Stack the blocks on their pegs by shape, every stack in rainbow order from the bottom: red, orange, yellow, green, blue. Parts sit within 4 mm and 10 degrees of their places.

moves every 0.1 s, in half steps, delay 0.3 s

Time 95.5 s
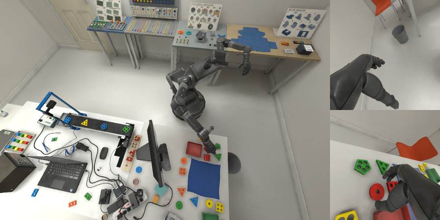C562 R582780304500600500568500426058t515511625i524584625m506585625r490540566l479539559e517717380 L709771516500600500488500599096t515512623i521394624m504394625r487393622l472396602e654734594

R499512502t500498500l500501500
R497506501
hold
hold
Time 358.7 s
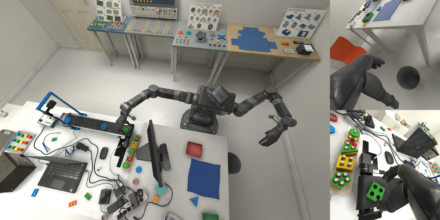C562 R402758346500600500434500425063t515508624i524586625m506586625r490540566l479539559e465731422 L699771322500600499568500573096t515512623i521394624m504394625r487393622l472396602e723734413

R502520501
R500512500
hold
R502502501
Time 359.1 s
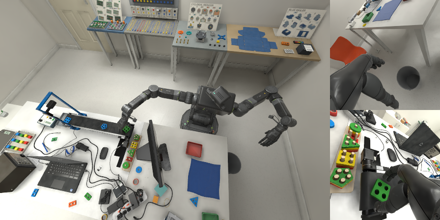C562 R402765346500600500433500425065t515507624i524587625m506586625r490540566l479539559e465733424 L699771322500600499568500573096t515512623i521394624m504394625r487393622l472396602e723734413

hold
hold
hold
Rt500506500i500494500m500494500
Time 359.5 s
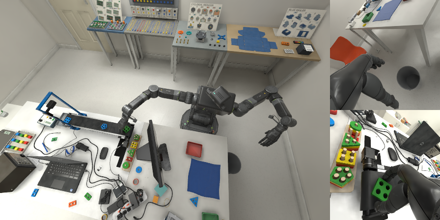C562 R402767346500600500433500426065t515507624i524587625m506587625r490540566l479539559e465734425 L699771322500600499568500573096t515512623i521394624m504394625r487393622l472396602e723734413

R500498500502500501500t500512500i500488500m500489500
Rt500512500i500488500m500488500
Rt500502500i500497500m500496500
Rt501505500m500500499r500500499
Rt501512499i499497500m500497499r500500497l500501498
R503498499t501516498i499494499m500495499l501500497
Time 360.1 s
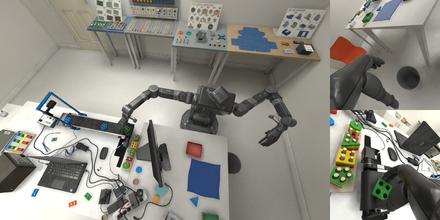C562 R401766346500600500433500425050t515513625i524578625m506579625r490540566l479539559e465733424 L699771322500600499568500573096t515512623i521394624m504394625r487393622l472396602e723734413

Rr500500497l501501497
Rt501516497i500490498m500491498r500500497l501501498
Ri500490499r500500497l500500498
Rr500500497l500500498
Rr500500497l500500498
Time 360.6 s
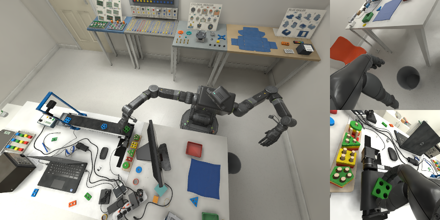C562 R402766346500600500433500426048t515516625i523579625m506579625r490540562l479540556e465733424 L699771322500600499568500573096t515512623i521394624m504394625r487393622l472396602e723734413

R502494501
R502484501m500492499r500501498l500501498
R503470497498498499500
R514462475498492499500
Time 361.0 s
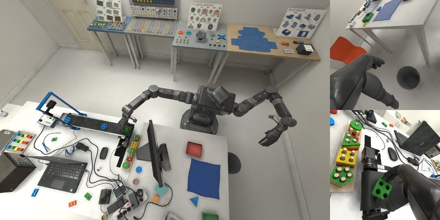C562 R402766346500600500433500426047t515516624i524578625m506578625r490540559l479540553e465733424 L699771322500600499568500573096t515512623i521394624m504394625r487393622l472396602e723734413

R527460450500484500500r499501499l500501499
R537474431502476501500
R542492422500468500500
R542508422500466500500t502517497r500502499
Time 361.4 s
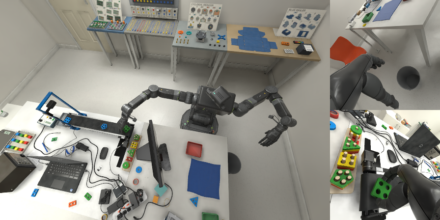C562 R404760341500600500438500422047t515516624i524578625m506578625r490541557l478541552e464729421 L699771322500600499568500573096t515512623i521394624m504394625r487393622l472396602e723734413

R541516426500466500500e500492451
R537526431498468499500
R534532438498472499500
R527528452497480501500
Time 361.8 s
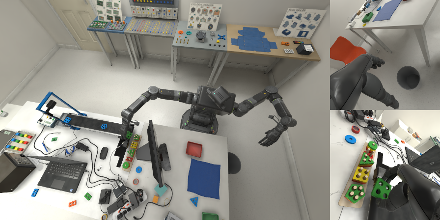C562 R412760327500600501456501410047t515516624i524578625m506578625r490543556l478542551e464724410 L699771322500600499568500573096t515512623i521394624m504394625r487393622l472396602e723734413

R518524468499488502500
R510512485500494500500
hold
R502496501498500499500
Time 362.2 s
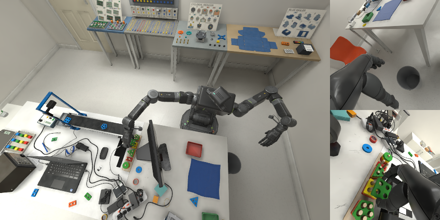C562 R418767314500600500473500404047t515516624i524578625m506578625r490543556l478542551e465725402 L699771322500600499568500573096t515512623i521394624m504394625r487393622l472396602e723735413

hold
hold
R499500502
R499502502
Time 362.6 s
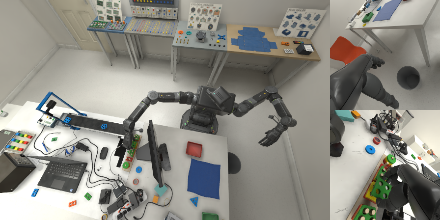C562 R419768313500600500475500403047t515516624i524578625m506578625r490543556l478542551e465725402 L699771322500600499568500573096t515512623i521394624m504394625r487393622l472396602e723735413

R499504502
R502506501
R502508501
R501508503
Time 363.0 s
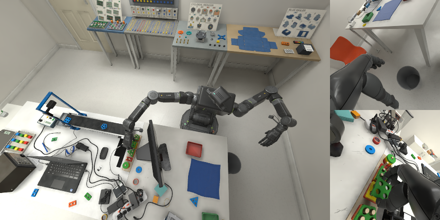C562 R419769313500600500475500403047t515516624i524578625m506578625r490543556l478542551e465725402 L699771322500600499568500573096t515512623i521394624m504394625r487393622l472396602e723735413

R501506503
R502506501
R500506500
R499506502
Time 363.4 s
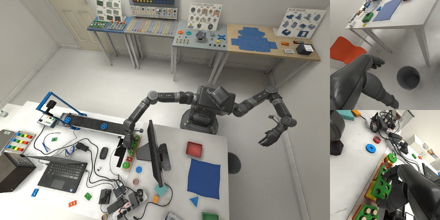C562 R419771313500600500475500403047t515516624i524578625m506578625r490543556l478542551e464726402 L699771322500600499568500573096t515512623i521394624m504394625r487393622l472396602e723735413

hold
R502500501
hold
hold
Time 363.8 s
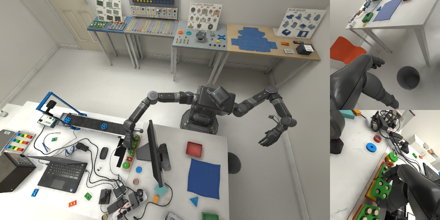C562 R419773313500600500475500403047t515516624i524578625m506578625r490543556l478542551e464726402 L699771322500600499568500573096t515512623i521394624m504394625r487393622l472396602e723735413

Rt501512498i499493499m500494498
R502496501499500502500t500504500i500498500m500498500
Rt500499500i500501500m500501500
Rt500499500i500502500m500502500
Rt500499500i500502500m500502500
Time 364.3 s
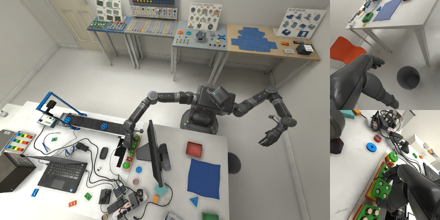C562 R419773313500600500475500403048t515515624i524578625m507578625r490543556l478542551e464726402 L699771322500600499568500573096t515512623i521394624m504394625r487393622l472396602e723735413

Rt500498500i500502500m500502500
R501496503t500498500i500503500m500503500
R501494503t500498500i500502500m500502500r500498502l500499502
R502482501r500497504l501498503
R501468503500498500500r500498507l501498505
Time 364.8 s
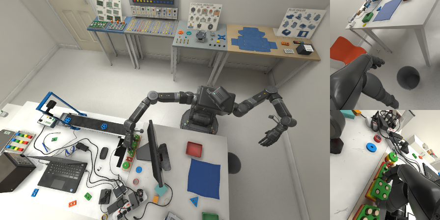C562 R419773313500600500475499403054t515512624i524581625m507581625r490543556l478542551e464726403 L699771322500600499568500573096t515512623i521394624m504394625r487393622l472396602e723735413

R510454514500486500500l500499503
R517450528500472500500r500499503
R523458536500464500500r500500502l500500502
R523472541500462500500r500500502
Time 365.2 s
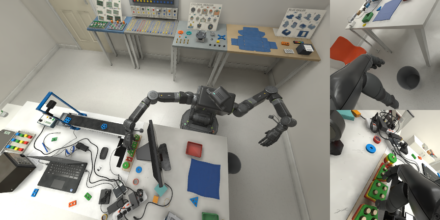C562 R419768314500600500476500403056t515511624i524582625m507583625r490540562l479539555e465725403 L699771322500600499568500573096t515512623i521394624m504394625r487393622l472396602e723735413

R524482539500462500500r500500502
R522486538500462500500r500500502l501500502
R521488536501462498500
R521490536501462498500
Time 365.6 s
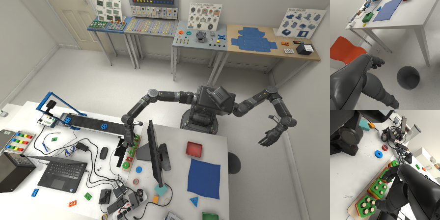C562 R424761321499600499502499400056t515511624i524582625m507583625r490540565l478539558e464726408 L699771322500600499568500573096t515512623i521394624m504394625r487393622l472396602e723735413

R521492534502462501500
R521494536502462501500
R521494536501462498500
R521494536501462498500
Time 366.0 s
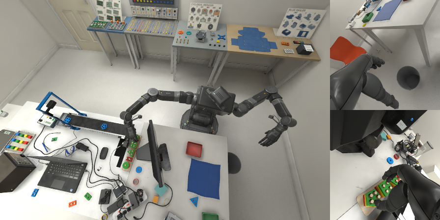C562 R428759329500600499530499405056t515511624i524582625m507583625r490540566l479539559e464726410 L699771322500600499568500573096t515512623i521394624m504394625r487393622l472396602e723735413

R521494534500462500500
R523494536500462500500
R524494539500462500500
R526494540502462501500
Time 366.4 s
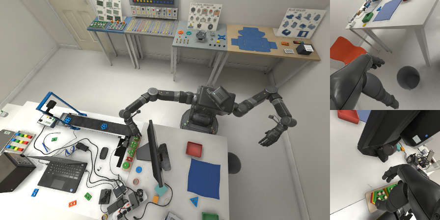C562 R432758336500600499556500417056t515511624i524582625m507583625r490540566l479539559e464727411 L699771322500600499568500573096t515512623i521394624m504394625r487393622l472396602e723735413

R525494542502464501500
R525496542503468499500
R523496536501476498500
R517496528500484500500
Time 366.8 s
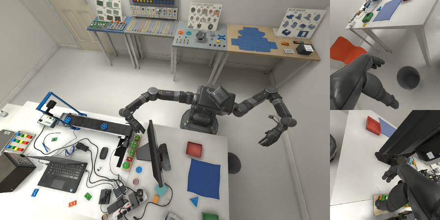C562 R437757345499600499577500436056t515511624i524582625m507583625r490540566l479539559e464728414 L699771322500600499568500573096t515512623i521394624m504394625r487393622l472396602e723735413

R511498517500490500500
R504498506
hold
hold
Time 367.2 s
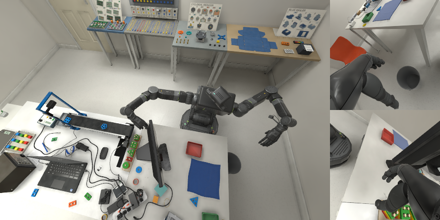C562 R441757352499600499587500450056t515511624i524582625m507583625r490540566l479539559e464729418 L699771322500600499568500573096t515512623i521394624m504394625r487393622l472396602e723735413

hold
B500497500
B501491499
B501484497
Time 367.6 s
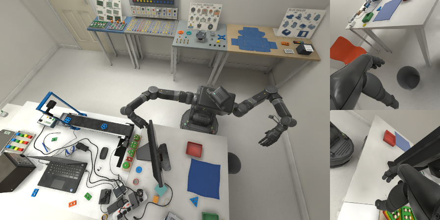C562 R441757352500600499587500451056t515511624i524582625m507583625r490540566l479539559e464729417 L699771322500600499568500573096t515512623i521394624m504394625r487393622l472396602e723735413

B502477496
B502471496
B502465495
B503459494
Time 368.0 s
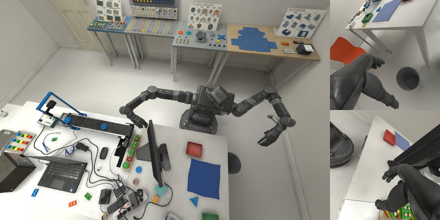C562 R437757354499600499587500450056t515511624i524582625m507583625r490540566l479539559e458729420 L694771322500600500569501573096t515512623i521394624m504394625r487393622l472396602e717735414

B504455493
B504450493
B504444492
B504440491
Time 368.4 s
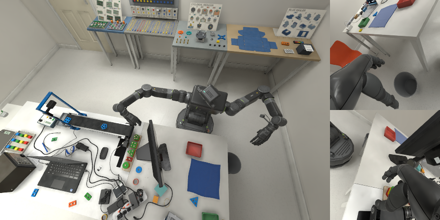C562 R417757362500600499586500449056t515511624i524582625m507583625r490540566l479539559e442729426 L675771325500600499570501572096t515512623i521394624m504394625r487393622l472396602e700735416

B504437490
B504434490
B505430490
B505429490
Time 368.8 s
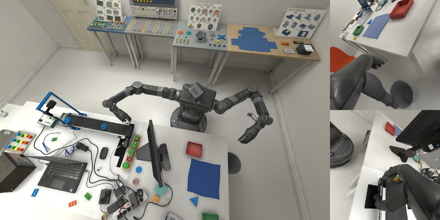C562 R395757371500600499585500447056t515511624i524582625m507583625r490540566l479539559e417729437 L651771329500600499571500570096t515512623i521394624m504394625r487393622l472396602e676735420

B505428489
B505427489
B505426489
B505427489
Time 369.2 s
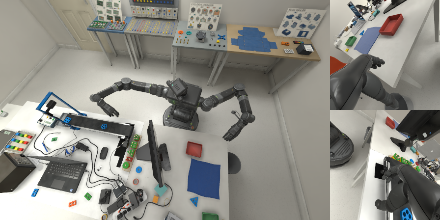C562 R364757385500600499583500444056t515511624i524582625m507583625r490540566l479539559e388729451 L619771335500600499574500568096t515512623i521394624m504394625r487393622l472396602e646735425

B504427489
B504429489
B505431490
B505435490
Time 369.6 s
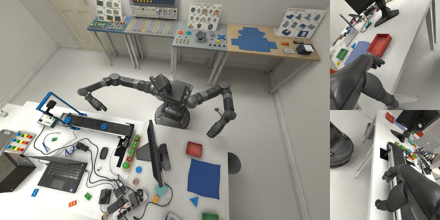C562 R333757401500600499581500441056t515511624i524582625m507583625r490540566l479539559e359729466 L586771343500600499576500565096t515512623i521394624m504394625r487393622l472396602e616735432

B504438491
B504443492
B504446492
B503451492
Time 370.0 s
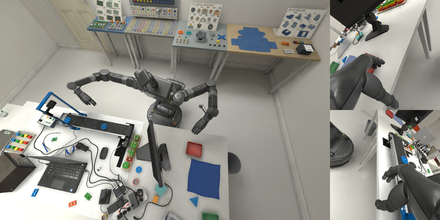C562 R304757417500600499579500439056t515511624i524582625m507583625r490540566l479539559e333729480 L555771351500600499578500563096t515512623i521394624m504394625r487393622l472396602e589735439

R504496500 B503455493
B503462495
B503468495
B502474496
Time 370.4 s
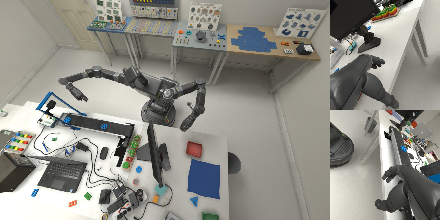C562 R282757430500600499578500437056t515511624i524582625m507583625r490540566l479539559e313729492 L531771357500600499579500561096t515512623i521394624m504394625r487393622l472396602e568735444

B501480497
B501486498
B501494499
B502495505
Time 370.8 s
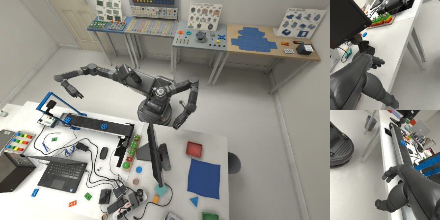C562 R269757437500600499577500436056t515511624i524582625m507583625r490540566l479539559e303729498 L518771361500600499580500560096t515512623i521394624m504394625r487393622l472396602e557735448

B506489518
B511478535
B517468550
B521461561
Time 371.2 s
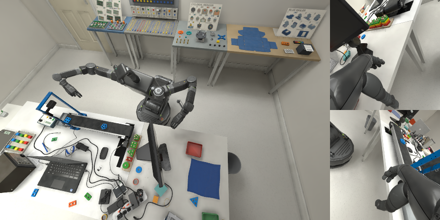C562 R267756437499600499577500437056t515511624i524582625m507583625r490540566l479539559e299729496 L516771363500600499580501561096t515512623i521394624m504394625r487393622l472396602e554735451

B523459565
B524458567
B521462560
B517469550
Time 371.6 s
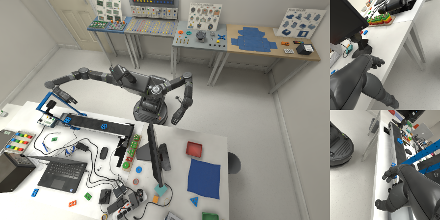C562 R257757405500600499588500452056t515511624i524582625m507583625r490540566l479539559e279729471 L515771378500600499567500574096t515512623i521394624m504394625r487393622l472396602e538735470

B512478536
B506489518
hold
hold
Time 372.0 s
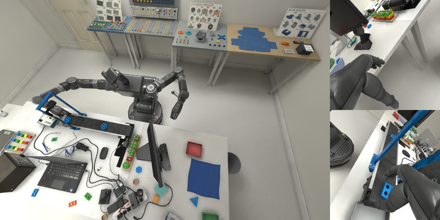C562 R253758379500600500593500464056t515511624i524582625m507583625r490540566l479539559e266729446 L513770389500600499556500583096t515512623i521394624m504394625r487393622l472396602e522735484

hold
hold
hold
hold
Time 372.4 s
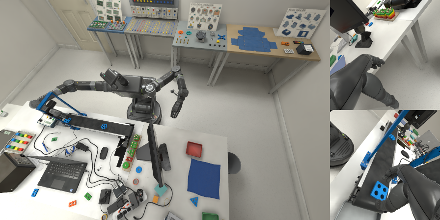C562 R254757376500600499594500466056t515511624i524582625m507583625r490540566l479539559e265729444 L514771390500600499555501584096t515512623i521394624m504394625r487393622l472396602e521735484

hold
R502490488500498500500t500499500i500501500m500501500
R502484477t500496500i500504500m500504500
R503486482502498501500
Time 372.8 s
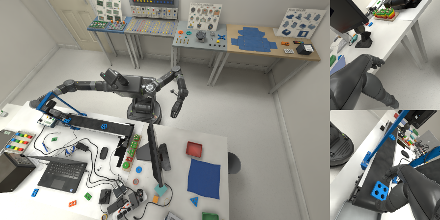C562 R254757376500600499594500466056t515511624i524582625m507583625r490540566l479539559e265729444 L513771390500600499555500584096t515512623i521394624m504394625r487393622l472396602e521735484

R502494494t500497500
hold
hold
hold
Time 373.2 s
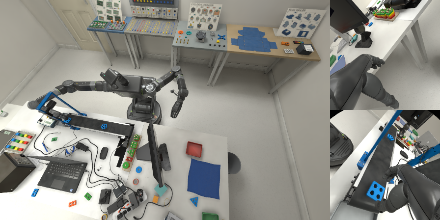C562 R254755373500600500595500467063t515508624i524586625m507586625r490540566l479539559e266727440 L513771390500600499555500584096t515512623i521394624m504394625r487393622l472396602e521735484

hold
R503512499500504500500
R503528497500506500500
R503538499500506500500
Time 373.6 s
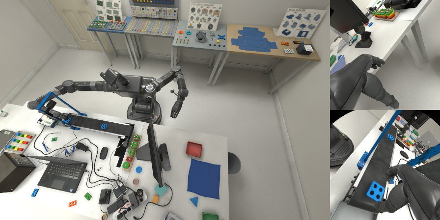C562 R254755373500600500595500467064t515507624i524586625m507586625r490540566l479539559e266727440 L513771390500600499555500584096t515512623i521394624m504394625r487393622l472396602e521735484

R504536500500504500500
R503532499
R502522501
R502512501
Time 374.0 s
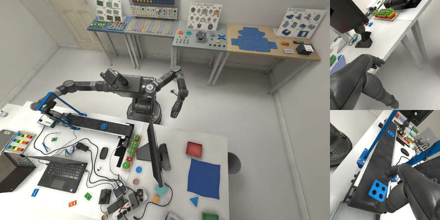C562 R255762373500600500593500464064t515507624i524586625m507586625r490540566l479539559e265730443 L513771390500600499555500584096t515512623i521394624m504394625r487393622l472396602e521735484

R502506501
hold
R500498500
hold
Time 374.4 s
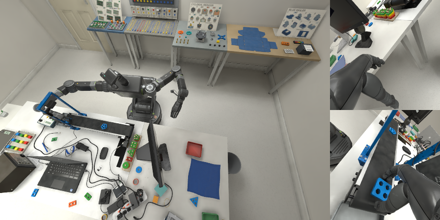C562 R255766372500600500593500463064t515507624i524586625m507586625r490540566l479539559e265731444 L513771390500600499555500584096t515512623i521394624m504394625r487393622l472396602e521735484

hold
Rt500503500i500497500m500497500
Rt500509500i500492500m500492500
Rt500512500i500488500m500488500
Rt500511500i500489500m500488500
Rt500502500i499499500m500500499
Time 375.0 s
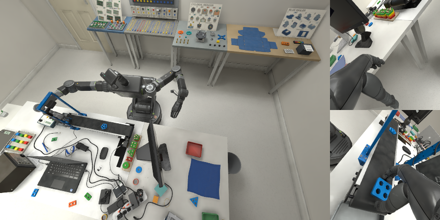C562 R255766372500600500593500463058t515511624i524583625m507584625r490540566l479539559e265731444 L513771390500600499555500584096t515512623i521394624m504394625r487393622l472396602e521735484

Rt501509499i499498500m499499499r500500497l500500498
Rt501516497i499495499m499496498
Rm500494499r500500497l501500497
Rt501516497i499490498m500491498r500500497
